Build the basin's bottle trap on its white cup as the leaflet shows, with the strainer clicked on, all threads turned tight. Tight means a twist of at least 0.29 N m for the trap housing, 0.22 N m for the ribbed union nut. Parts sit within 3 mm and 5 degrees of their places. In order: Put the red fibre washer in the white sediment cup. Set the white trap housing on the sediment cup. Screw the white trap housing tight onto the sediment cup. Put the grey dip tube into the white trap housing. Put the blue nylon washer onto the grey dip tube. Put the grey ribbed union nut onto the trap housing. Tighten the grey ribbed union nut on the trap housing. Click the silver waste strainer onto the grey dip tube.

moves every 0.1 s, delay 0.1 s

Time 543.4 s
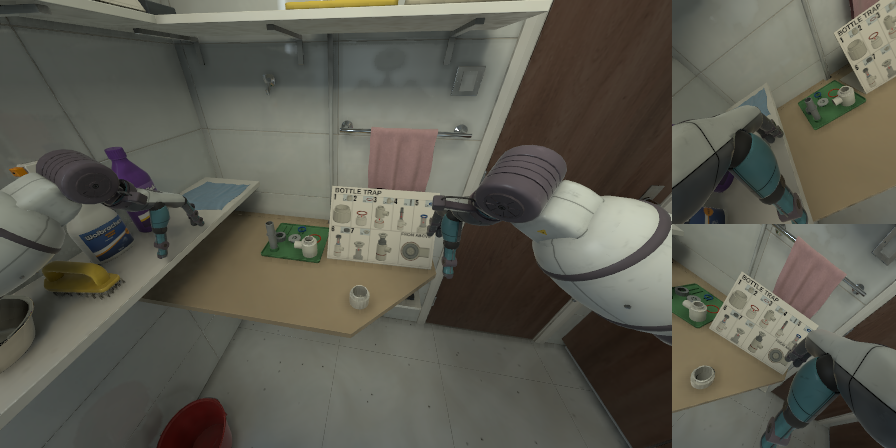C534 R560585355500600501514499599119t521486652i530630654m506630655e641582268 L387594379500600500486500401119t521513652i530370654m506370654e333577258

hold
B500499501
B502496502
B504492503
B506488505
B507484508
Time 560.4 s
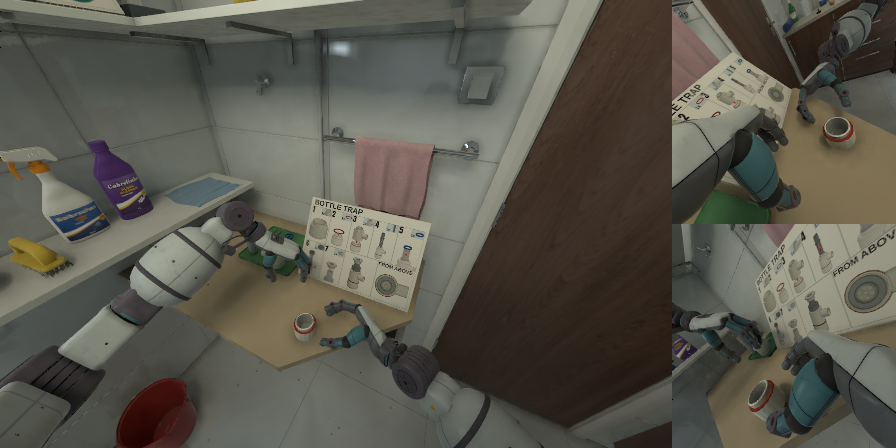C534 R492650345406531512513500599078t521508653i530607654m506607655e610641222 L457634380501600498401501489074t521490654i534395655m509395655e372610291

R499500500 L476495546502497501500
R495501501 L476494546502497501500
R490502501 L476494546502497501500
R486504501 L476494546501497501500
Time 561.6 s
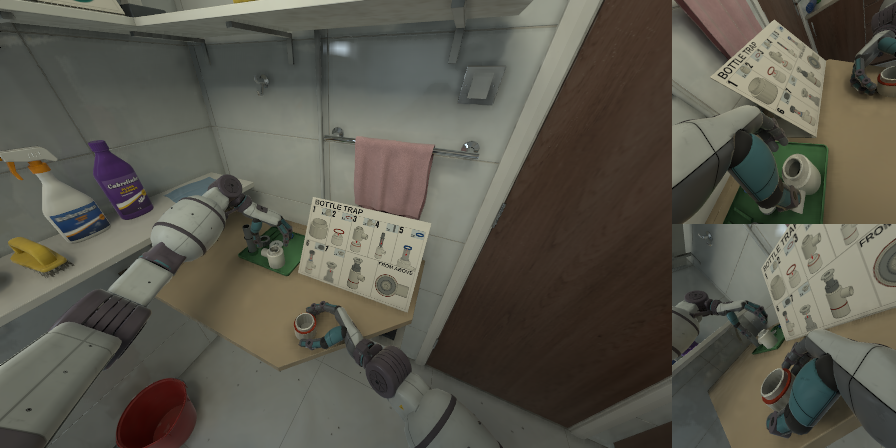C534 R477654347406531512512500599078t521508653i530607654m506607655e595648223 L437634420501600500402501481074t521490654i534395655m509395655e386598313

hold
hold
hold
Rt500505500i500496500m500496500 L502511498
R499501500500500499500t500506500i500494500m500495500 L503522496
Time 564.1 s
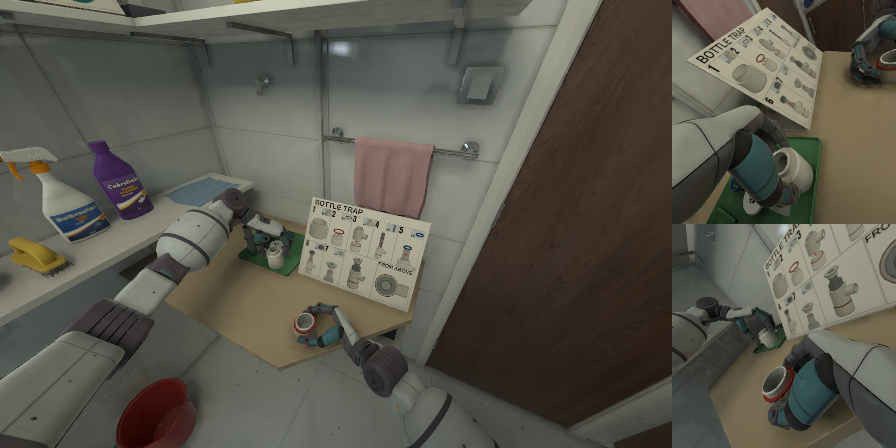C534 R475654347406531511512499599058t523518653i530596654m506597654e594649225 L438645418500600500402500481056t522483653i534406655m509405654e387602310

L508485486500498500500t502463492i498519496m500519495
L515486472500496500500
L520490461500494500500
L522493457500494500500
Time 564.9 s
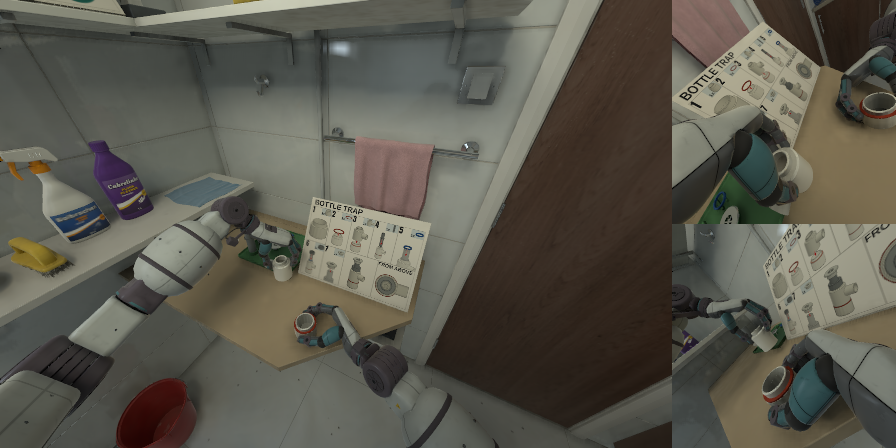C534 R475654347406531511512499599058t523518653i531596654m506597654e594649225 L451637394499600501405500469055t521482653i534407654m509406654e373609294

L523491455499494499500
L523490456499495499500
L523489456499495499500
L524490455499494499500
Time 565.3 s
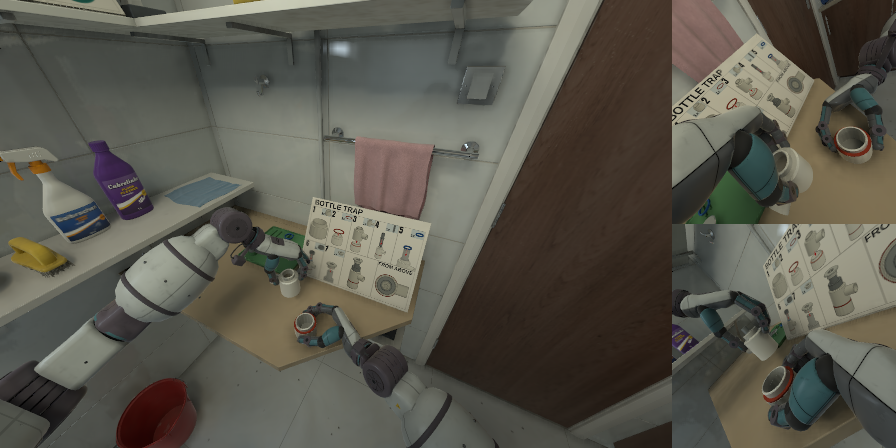C534 R475654347406531511512499599058t523518653i531596654m506597654e594649225 L461633374500600501408500460055t521482653i534407654m509406654e367612284

L523490456500494500500
L522491458500495500500
L519497464499495499500
L514503472499496499500t504463492m499518495e503511489
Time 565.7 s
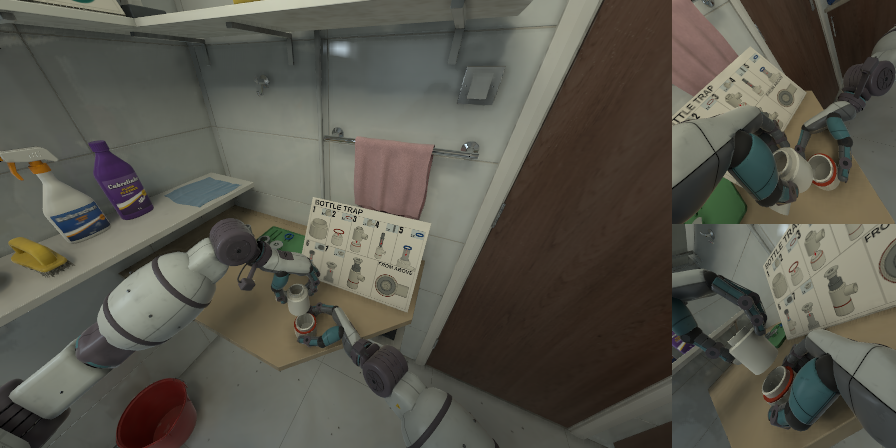C534 R475654347406531511512499599058t523518653i531596654m506597654e594649225 L470628355500600502412500452055t521482653i534407654m509406654e365614278

L508507485
L503507496
L500504501499500500500
L500502501
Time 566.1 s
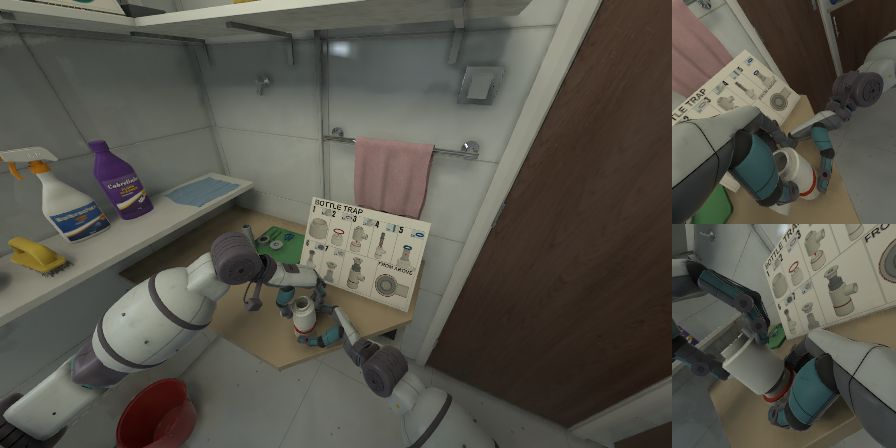C534 R475654347406531511512499599058t523518653i531596655m506597654e594649224 L474630347500600501414501449055t521482653i534407654m508406654e365617275

Rt499536491m500488498
hold
hold
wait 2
L499501501
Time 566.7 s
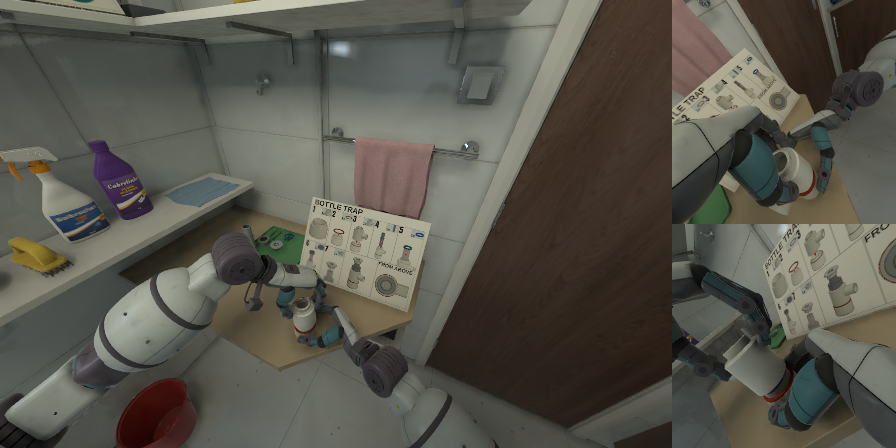C534 R475654347406531511512499599058t523519653i531596655m506598654e594649224 L474631347500600500414500449055t521482653i534407654m508406654e365617275

hold
hold
L500500501
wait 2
L500500501501500501500
L501501502501500502500
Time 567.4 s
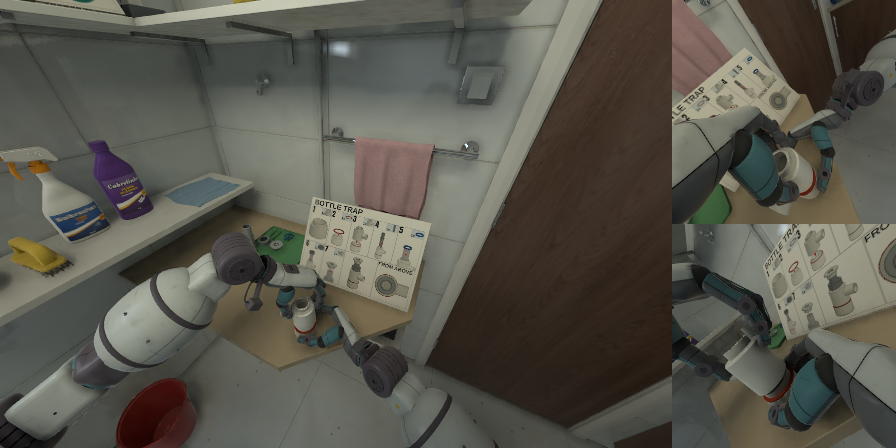C534 R475654347406531511512500599058t523519653i531596655m506598654e594649224 L474631348500600500414500449055t521482653i534407654m508406654e365617275

hold
L500501501
hold
hold
hold
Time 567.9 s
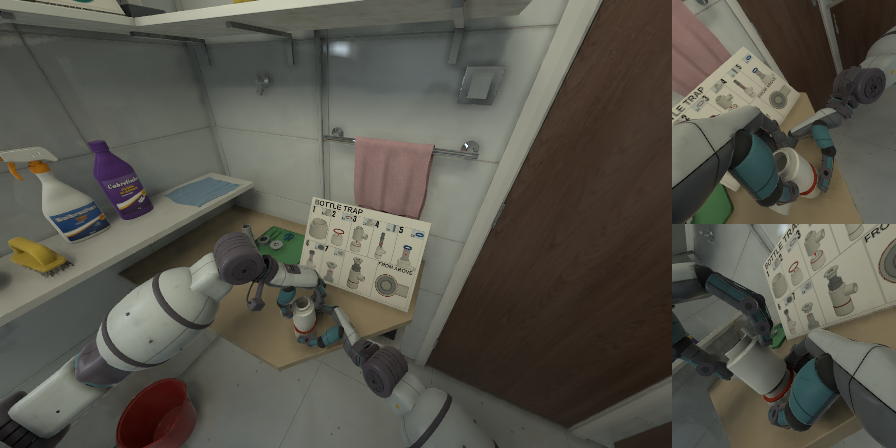C534 R475654347406531511512500599058t523519653i531596655m506598654e594649224 L474631348498600501414499449055t521482653i534407654m508406654e366617275

L500502500
L500504500
L500505500
L500505500
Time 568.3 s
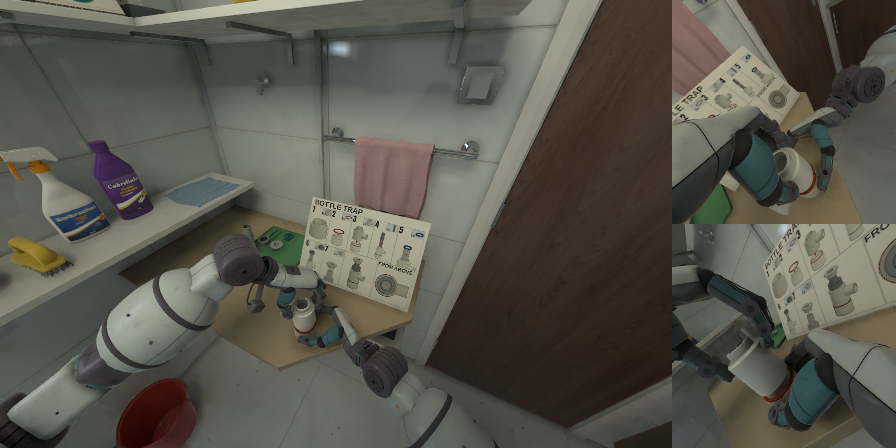C534 R475654347406531511512500599058t523519653i531596655m506598654e594649224 L474632348498600501414499449055t521482653i534407654m508406654e366618275

L500505501
L500505501
R500500501500500500500 L500500500
L500500501
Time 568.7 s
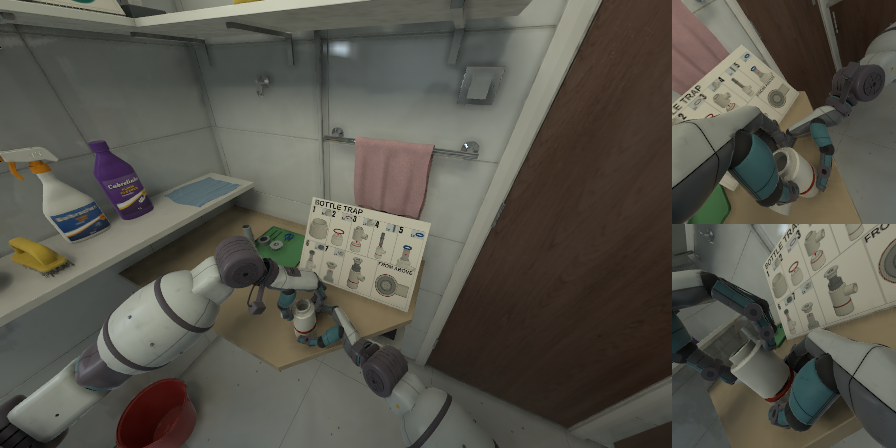C534 R475654347406531511512499599058t522519653i531597655m506598654e594649225 L474633348498600501414499449055t521482653i534407654m508406654e366618274

R500501501
R500501500
hold
hold
R500502500 L499501500500510500500
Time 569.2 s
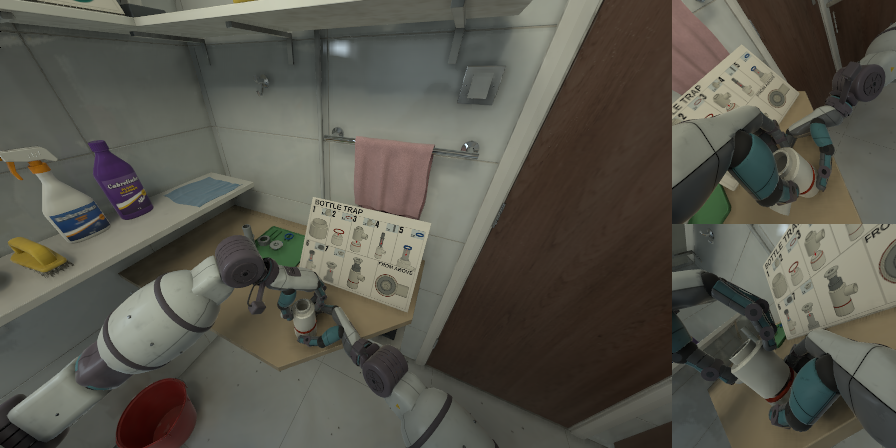C534 R475654347406531511512500599058t522519653i530597655m506598654e593649224 L474633348498600501414499449055t521482653i534407654m508406654e366618274

L499501500500522500500
R500503500 L499502500500533500500
L499502500500540500500
R500504501 L498502500499545501500e513491529
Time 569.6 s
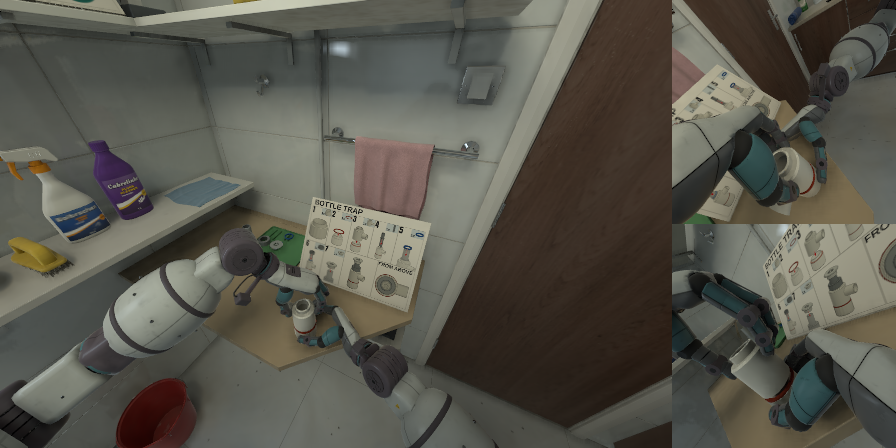C534 R475654347406531512512500599058t522519653i530597655m506598654e593649224 L474633348499600503402499483055t522482653i534407654m508406654e365614278

L498502500499549501500
R501505501 L498502501499551501500
L497502501499551501500
L497502501499551502500
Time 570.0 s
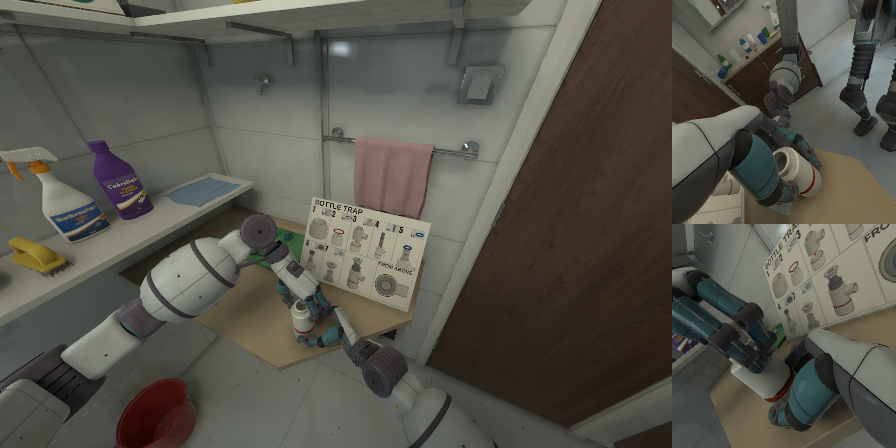C534 R475654347406531512512499599058t523519653i531597655m506598654e593649224 L474633347501600504415499552055t522482653i534406654m508406654e372610292

R501504500 L497502501499551502500
L497502502499547502500
L498502502500542502500e518477531
L497502501500540502500e505457534
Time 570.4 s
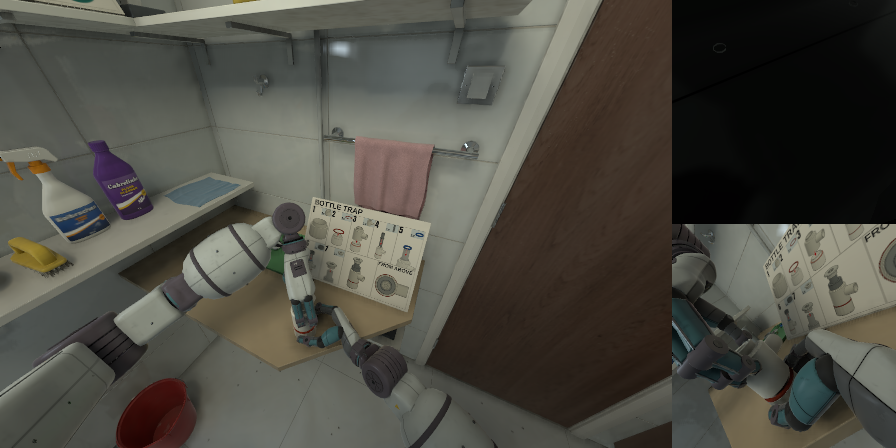C534 R475654347406531512512499599058t523519653i531597655m506598654e593649224 L474633347503600502469499595055t521482653i534407654m508406654e384607306

L496503501500539502500e500444536
L496503502500539502500e502441534
L496503502500541502500e507441531
L496503502500543501500e511443528
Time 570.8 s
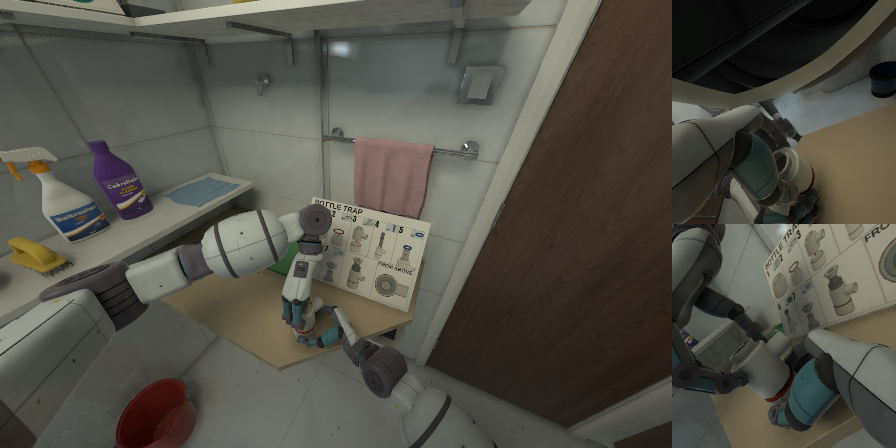C534 R475654347406531512512499599058t523519653i531597655m506598654e593649224 L474633347503600501527498596055t520482653i534407654m508406654e386586320

L496503502500545501500e513447524
L496503502500548501500e514452520
L496504501500545501500e512457515
L496504501500536501500e509460511
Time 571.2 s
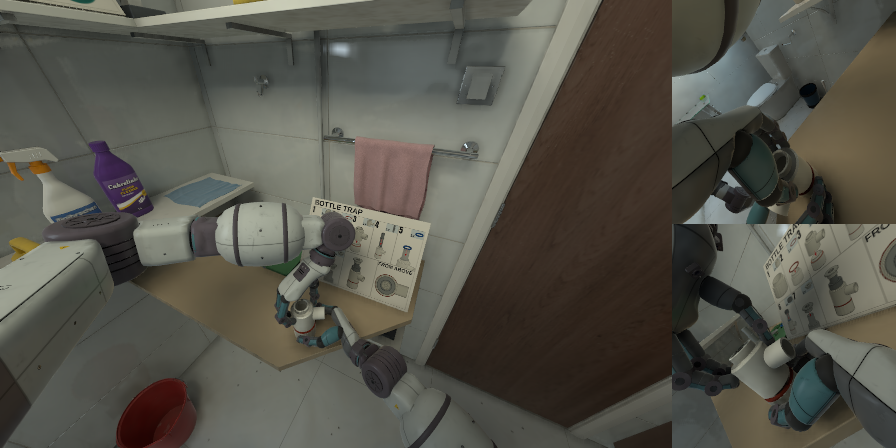C534 R475654347406531512512499599058t523519653i531597655m506598654e593649224 L474633348503600500586498551055t520483653i534408654m508407654e393559332

L496503501500523501500e506470507
Le503486503
hold
hold
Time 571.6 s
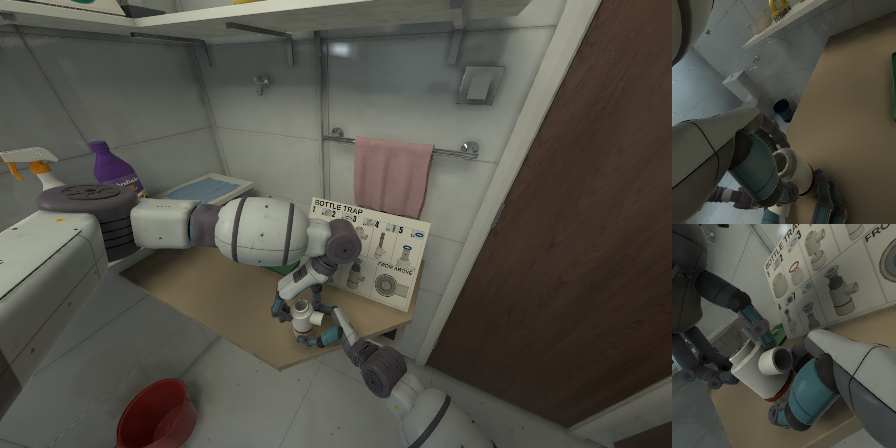C534 R475654347406531512512499599058t523519653i531597655m506598654e593649224 L474633348503600500594498533055t520483653i534408654m508407654e394551334

L500501501500500500500
hold
Rt498535491m501487497
hold
L500500501500500500500
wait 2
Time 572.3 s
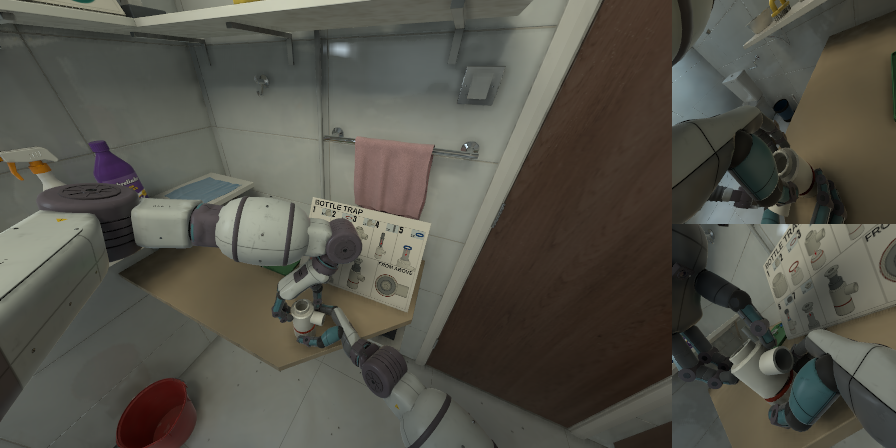C534 R475655347406531512512499599058t523519653i531597655m507598654e593649224 L474633348503600499594497533055t520483653i534408654m508407654e395551334

hold
L497502500500500501500t503473495i499511498m501512497e499497500
L496504500t501492499i500503499m500503499e501493501
L496504501499499501500t501500500i500499500m500499500e501494501
L497502501499497501500t500499500
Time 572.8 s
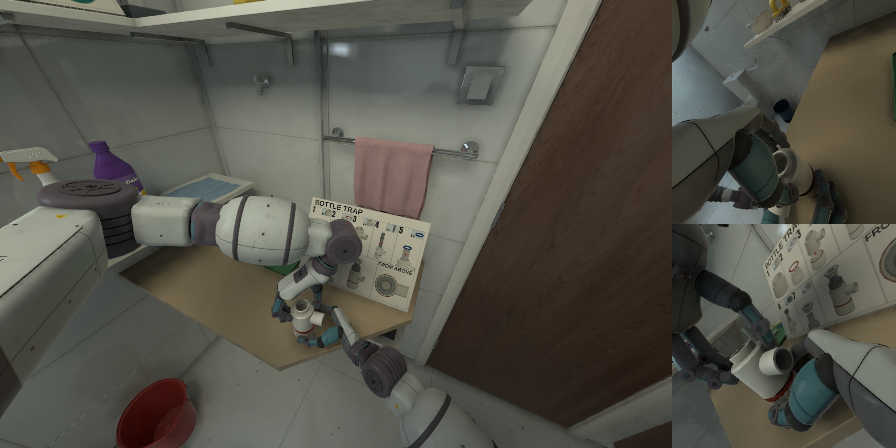C534 R475655347406531512512499599058t523519653i531597655m507598654e593649225 L474633348502600500594498533057t520486653i534409654m508408654e395549334

L498495501501489502500t501498500i500498500m500498500
L499488500501479502500t501498500i500498500m500498500
L500489500501467501500t502500500i500496500m500496500
L500495500500458500500t502502500i500492500m500493500e490505495
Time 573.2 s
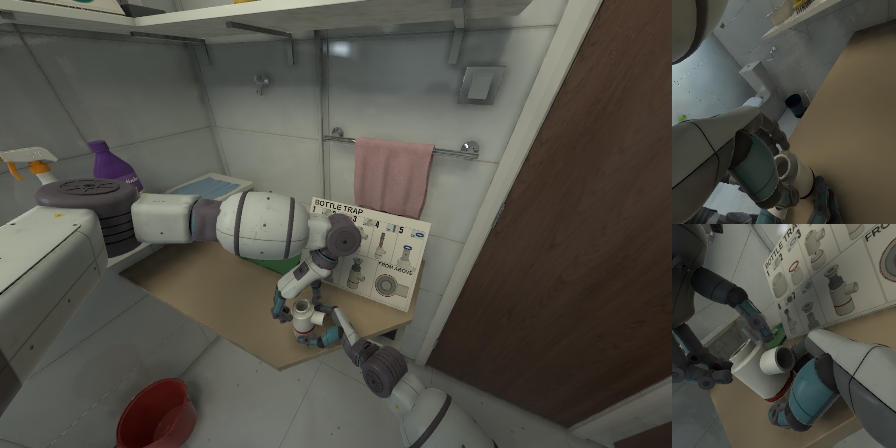C534 R475655347406531511512499599058t523519653i531597655m507598654e593649224 L473630348500600501580499560061t520487653i534406654m508404654e394550333

L500500501499451500500t501502500i500492500m500493500e484507492
L501500501499447500500t501500500
L500500500499446499500t500499500m501498500e469509483
L500499500500446499500m501499501
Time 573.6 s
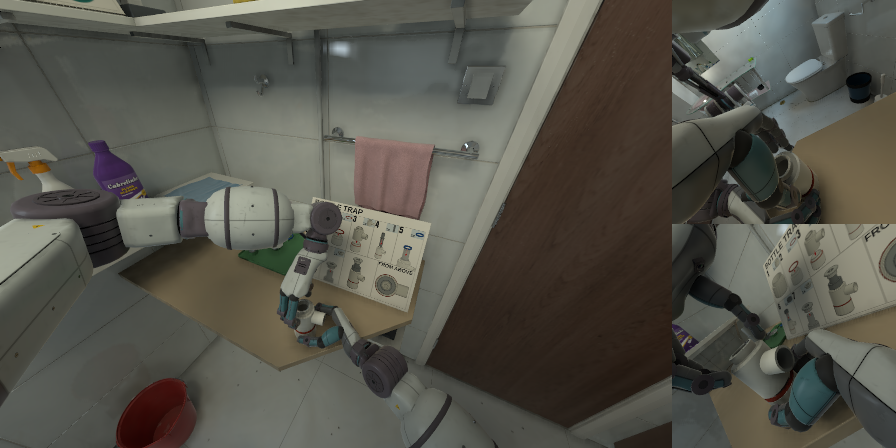C534 R475654347406531511512500599058t523519653i531597655m507598654e593649224 L474630348499600501527499596070t521488653i534398654m508398654e388552330

L500499500500445499500t500499500e459505474
L500500500500445498500
L500500500500445498500i500500501e455501466
L500501499500446498500
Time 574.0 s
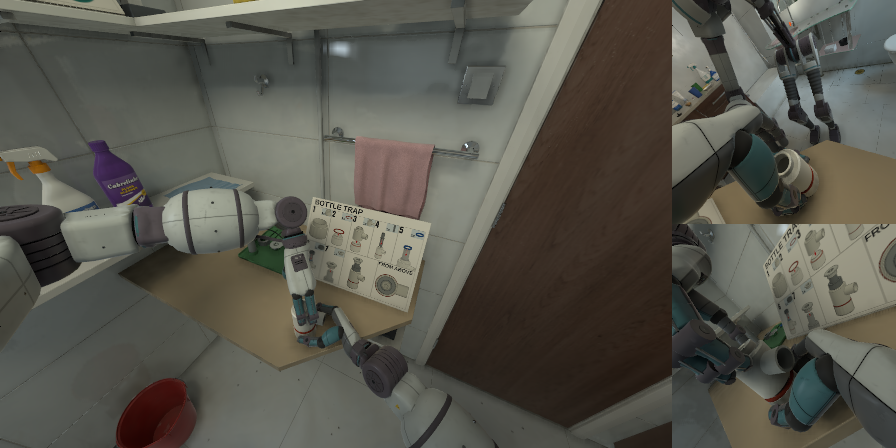C534 R475654347406531511512500599058t523519653i531597655m507598654e594649224 L474630348498600501449498586070t521487653i534398654m509397655e373554321

L500499500500448498500e458495463
L500500499500450497500
L500499499500455497500
L500500499500462498500e476492474
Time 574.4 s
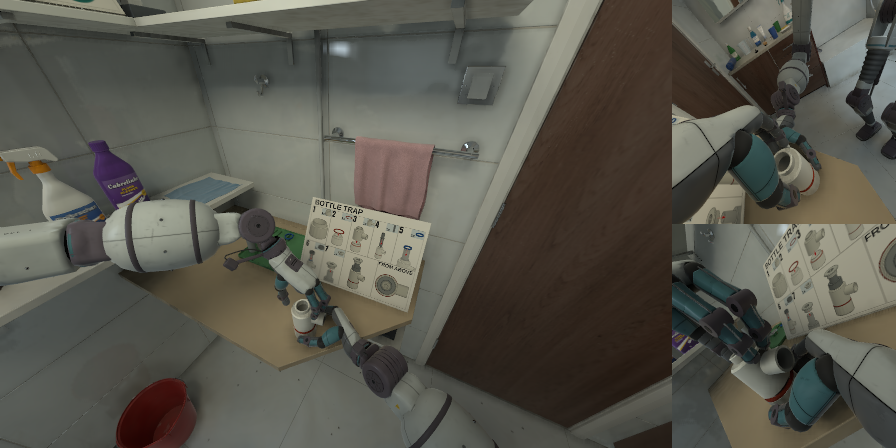C534 R475654347406531511512500599058t523519653i531597655m507598654e594649224 L474630348498600500404498528069t521487653i534398655m509397655e356552307

L501500500501465499500
R501504501 L501500500501467499500
L500500498501468499500
L501500498501469499500e490513485
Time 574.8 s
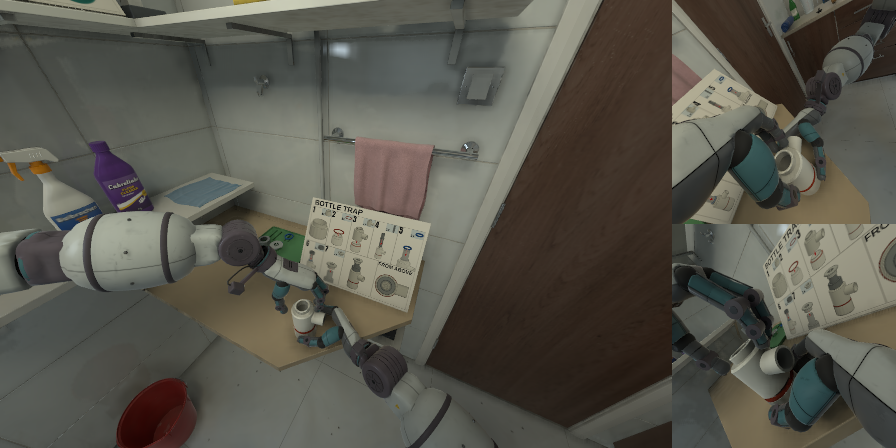C534 R475655347406531511512499599058t523519653i531597655m507598654e594649225 L473630348499600500403499477069t521487653i534398655m509397655e348550299

L501500499501469499500e493526486
L500501500501468499500
L500500500501466500500
L501504501501467500500
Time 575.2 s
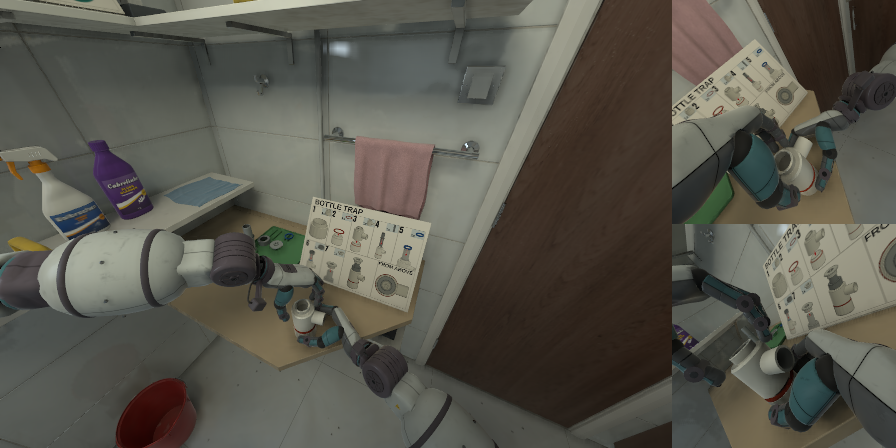C534 R475654347406531511512499599058t523519653i531597655m507598654e594649224 L473629348500600500428500430069t521487653i534398655m509397655e346558294

L501512501501469500500
L501513501501477500500
hold
hold
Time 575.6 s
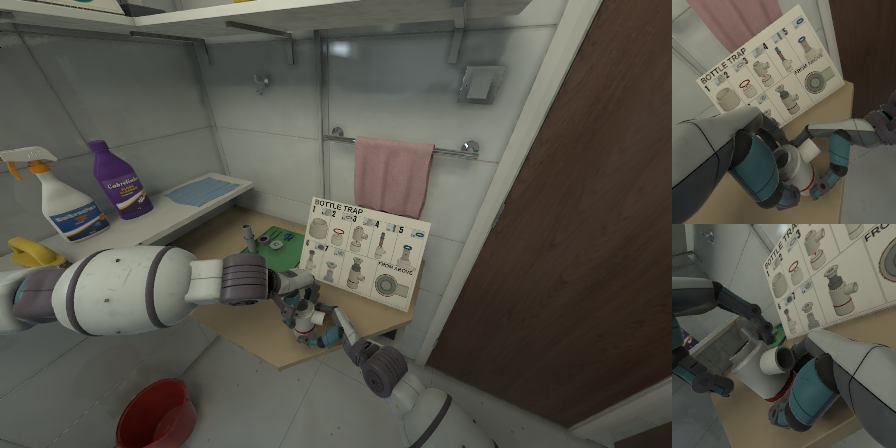C534 R475654347406531511512500599058t523519653i531597655m507598654e593649224 L474633348501600500454500411069t521487653i534398655m509397655e348564295

hold
L500501500
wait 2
L500501500
L500502500
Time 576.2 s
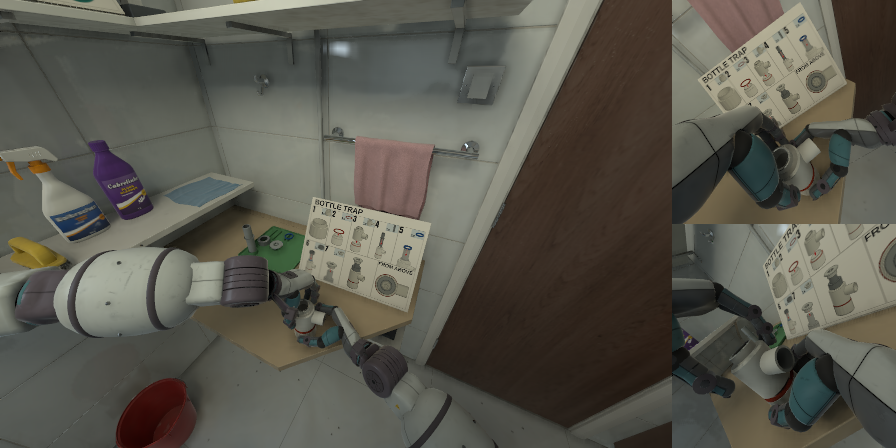C534 R475654347406531511512500599058t523519653i531597655m507598654e593649224 L474633348500600501454501411069t521487653i534398655m509397655e349564296

hold
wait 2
L500500500t500496500i500503500m500504500
Lt500495500i500504500m500505500
L500500501500501500500t500495500i500505500m500505500
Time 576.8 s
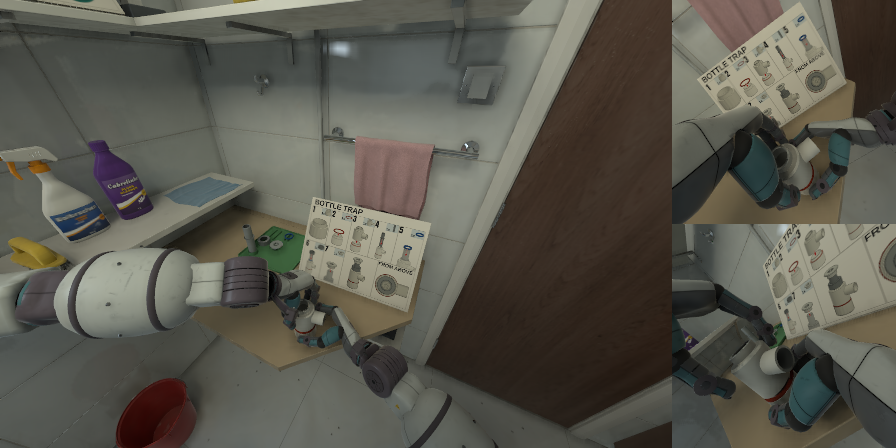C534 R475654347406531511512500599058t523519653i531597655m507598654e593649224 L474634348500600501454501411066t522485653i534399655m509399655e349564295

Lt500496500i500499500m500501500
L500500500500502500500t500496500
L500500500500504500500t500496500
L500500500500510500500t500496500
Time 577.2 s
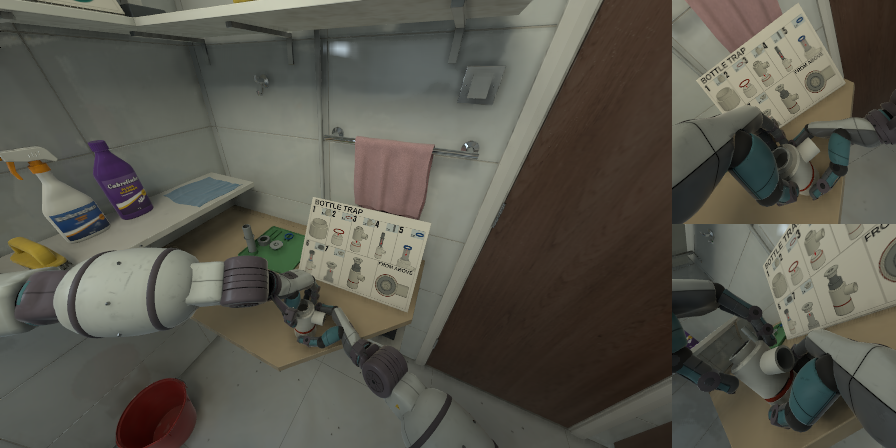C534 R475654347406531511512499599058t523519653i531597655m507598654e593649224 L474633348500600501452501412060t522480653i534399655m509400655e348564295

L500501500500518500500t500501500
L499501500499527500500t500495500i500504500m500505499
L499501500499532500500t500488498i499507499m500508498
L500501501499533499500t501483497i499509499m500510498
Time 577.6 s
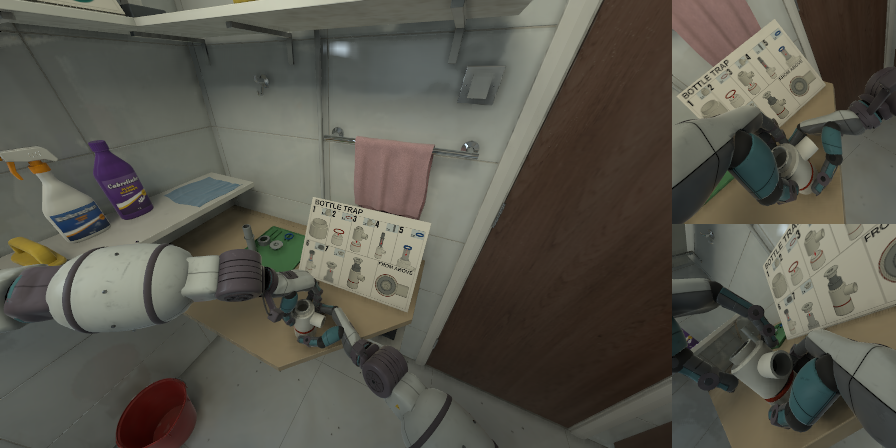C534 R475654347406531512512499599058t523519653i531596655m507598654e593649224 L473634348499600501432500427059t522479653i534398655m509400655e346561293

L500500501499532499500e501482506
L499500500500531499500t501484497i499509499m500511498
Rt499536492m500487498 L500500501500531500500
L500500501499532500500
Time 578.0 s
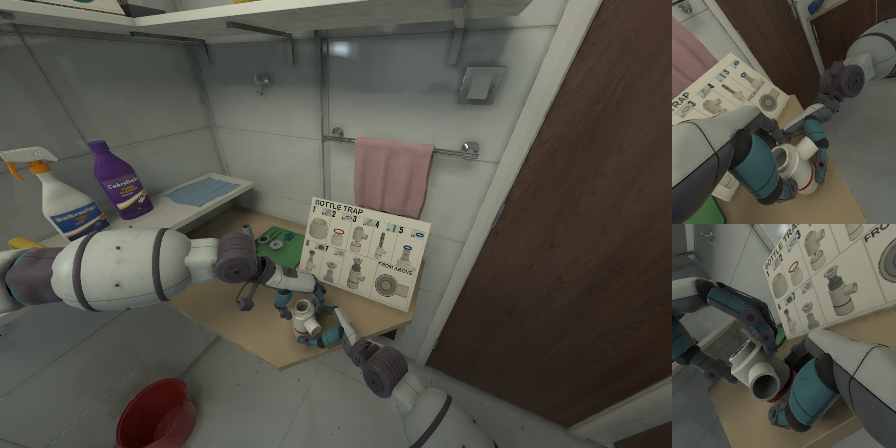C534 R475655347406531512512499599058t523519653i531596655m507598654e593649224 L473634348500600501404500472056t521477653i533400655m508401655e347555296

L500500501499533500500e514497518
L499500500499534500500
L499500500499539500500e521502524
L500500500499544501500
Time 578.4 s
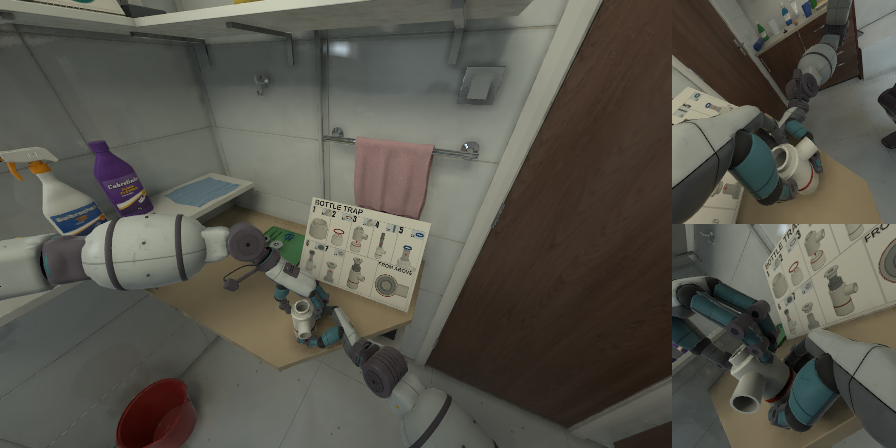C534 R475655347406531512512499599058t523518653i531596655m507597654e593649224 L473634348500600501401500515056t521477653i533400655m508401655e352555302

L500500501500549501500
L500501501499552501500e540504536
L499500500499553502500
L499500500500553502500e544498534
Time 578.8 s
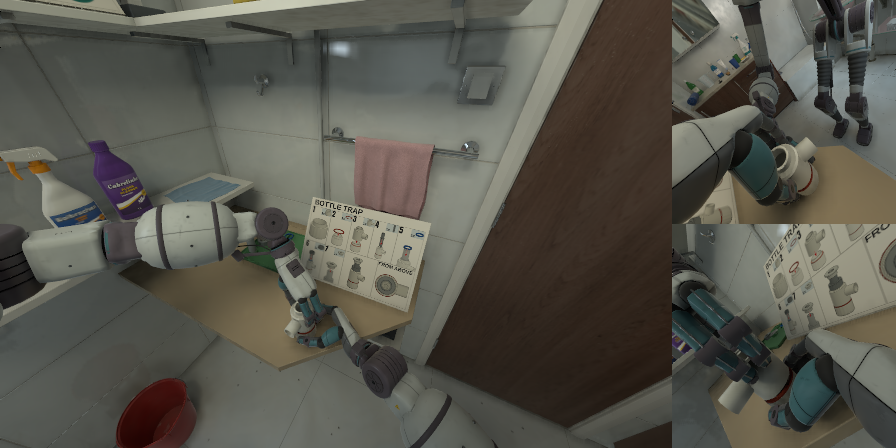C534 R475654347406531512512499599058t523518653i531596655m508597654e593649224 L474634348502600501435500576056t520478653i533401654m508402655e365557315

L499501500500553502500
L499501500500553503500t504482497e542494527
L498501501500554503500
L498501501500554502500e533491519
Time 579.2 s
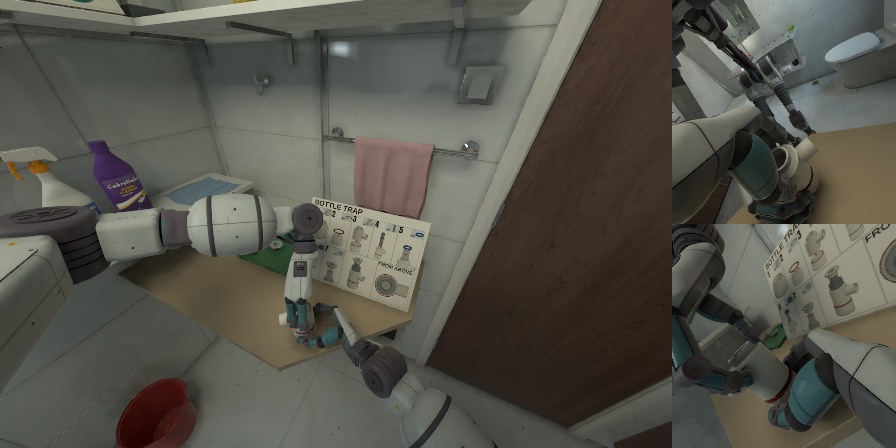C534 R475654347406531512512499599058t523518653i531595655m508597654e593649224 L474634348502600501508499600056t520479653i533402654m508403655e383557327

L498501500501553502500
L497501500501553503500e522488512
L497501501501547503500e518479510
L497501501501536502500e515468509
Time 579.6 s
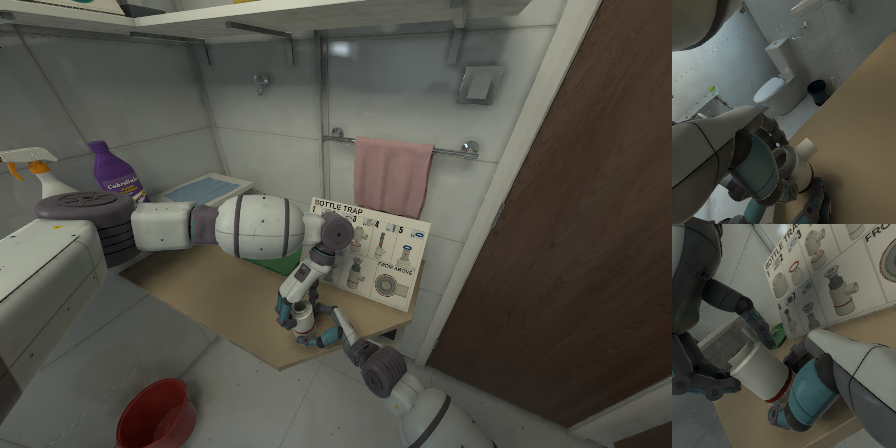C534 R475654347406531512512499599058t523518653i531596655m507597654e593649224 L474634348502600500582499557056t521480653i533403654m508404654e396550334

L497501501501522502500e510471506
L497501501500509502500
Lt502481498i500505500m500506499
hold
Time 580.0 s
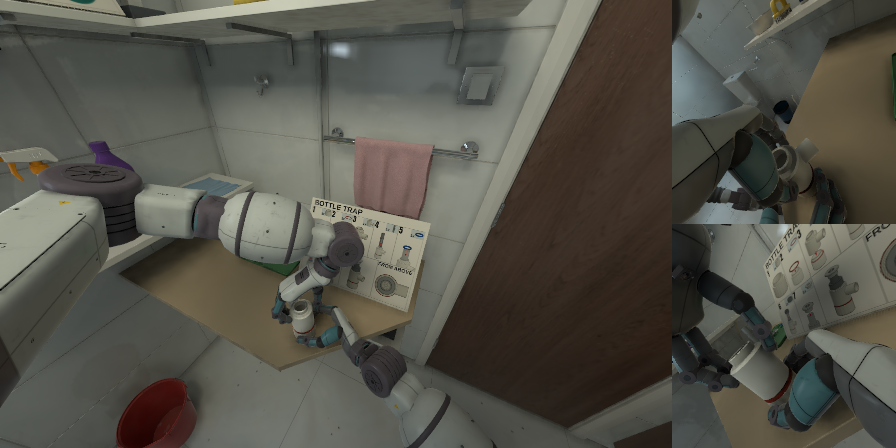C534 R475655347406531512512499599058t523518653i531596655m507597654e593649225 L474634348501600500595499532056t522480653i533403654m508404654e398543336

L500500501500500500500
hold
L499501501
hold
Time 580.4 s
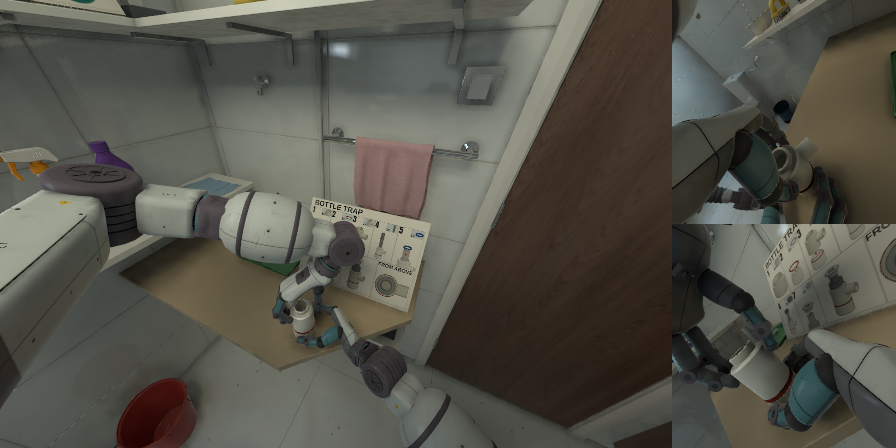C534 R475655347406531512512499599058t523518653i531596655m507597655e593649224 L475634347501600499595499532056t522480653i534403655m508404655e398544336

hold
L500500501500500500500
hold
Lt501480497m501507498
hold
L498500501t500487498i500504499m500505498
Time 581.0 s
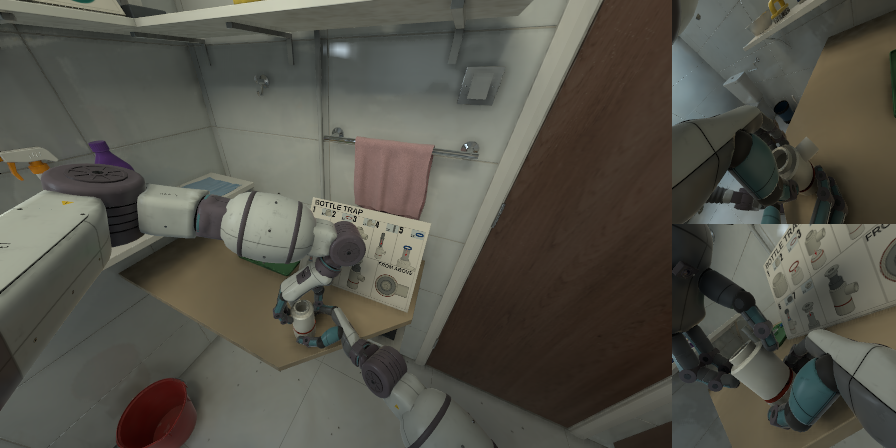C534 R475655347406531511512499599058t523518653i531596655m507597655e593649224 L475634347501600498595499532056t522479653i534402655m509403655e399544336

L495501501502499501500t500497500i500501500m500501500e499494500
L494499502502495501500t500501500i500499500m499500500e499490500
L495491502501485501500m500499500e495492498
L497488502501474501500t501498500i500498500m500498500e493498497
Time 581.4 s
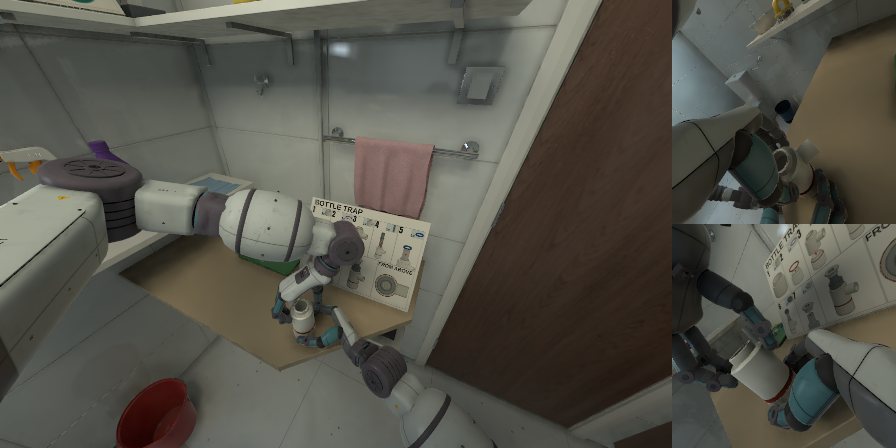C534 R475654347406531511512499599058t523518653i531596655m507597655e593649224 L474633347500600500593500537061t521484653i534402655m508403655e399541336

L498492502501464500500t501498500i500498500m500498500e488504495
L499499501500455500500t502500500i500496500m500496500e484510493
L499501501500449500500t501504500i500495500m500495500
L500501501500445500500i500497500e471510486
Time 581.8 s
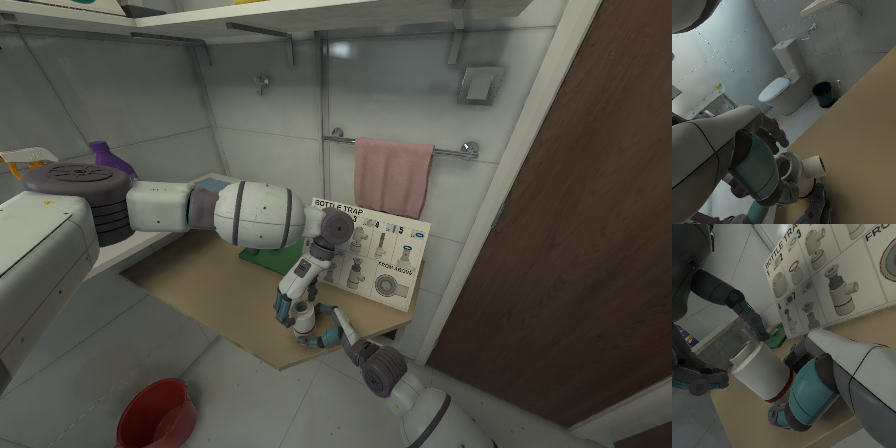C534 R475655347406531511512499599058t523518653i531596655m507597655e593649225 L474630348500600500559500581064t522484653i534399655m508400655e395543334

L499501501500444499500m501498500
L500500501501444499500t499500500i500501500e459506477
L499501501500444499500
L500501501500443499500e453501468
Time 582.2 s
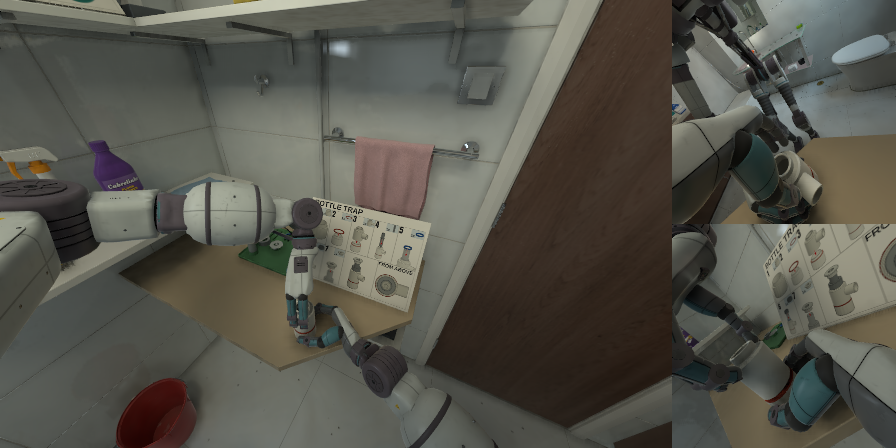C534 R475655347406531511512499599058t523518653i531596655m507597655e594649224 L474630348499600501472499596069t521487653i534397655m509397655e377547324

L499501500500443499500
L500500500501445498500e454497462
L500501500501448498500
L500499501501452498500e465493466
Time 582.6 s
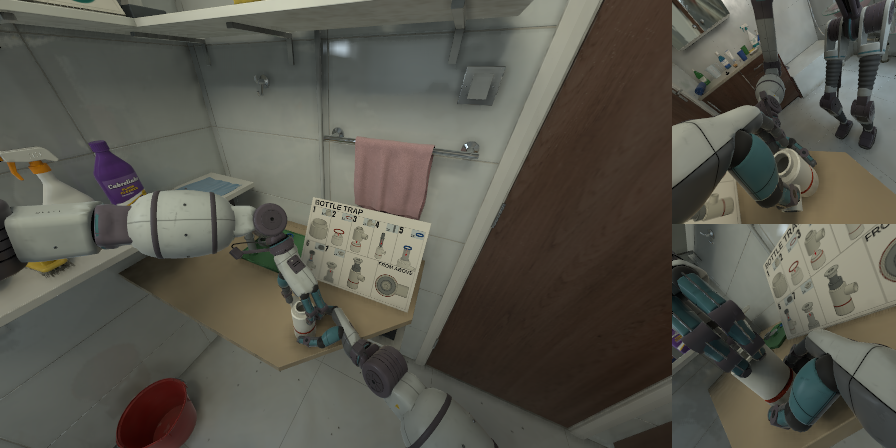C534 R475655347406531511512499599058t523518653i531596655m507597655e594649225 L474630348498600500416498555069t521487653i534397655m509397655e363546314

L500500500500459498500
L500500500501465498500
L500501500501468499500e485491483
L500500500501470499500
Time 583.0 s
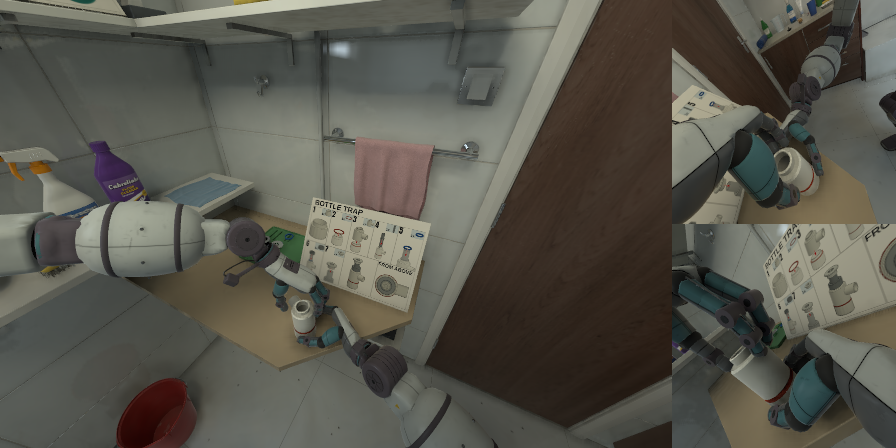C534 R475655347406531511512499599058t523518653i531596655m507597655e594649225 L473631348498600500400498500069t521487653i534397655m509397655e352543304

L501499500501471498500
L501500499501471498500e489513485
L501500499501472499500e489525485
L500500500501471500500e494528489
